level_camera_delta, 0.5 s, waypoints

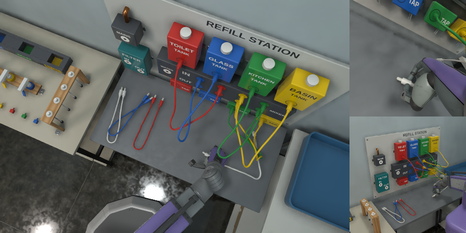R 139 1258 152, -20 98 4, 57 8 82, 0, tips 17 36 105, 19 57 103, 7 31 71, -8 28 65, -17 31 56. Base. Camera 2017, -1 97 25, 100 1 0

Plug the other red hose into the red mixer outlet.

R420499465488487516501t505526478i506477478m500501499r500500498l500501501 B500500500
